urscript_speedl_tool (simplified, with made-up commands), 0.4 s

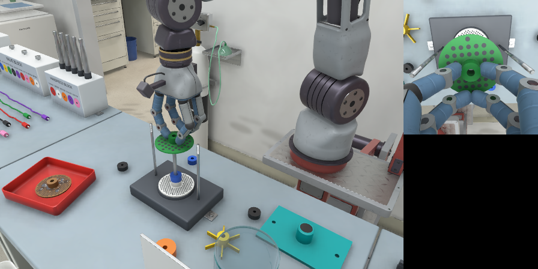R -47 339 550, 0 100 1, -78 0 63, 18, tips 19 -16 147, 18 18 146, -18 6 143, -18 -6 143. Base. Camera 511, 0 53 85, 100 0 0

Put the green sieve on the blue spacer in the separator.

speedl(in_tool([0.002, 0.002, 0.035, 0.00, 0.00, 0.00]), a=5)
rq_move(248)
set_thumb([0.000, -0.008, 0.003])
set_index([0.000, 0.013, 0.005])
set_middle([0.000, 0.012, 0.004])
set_ring([0.000, -0.012, 0.004])
set_base([0.000, 0.000, 0.000])
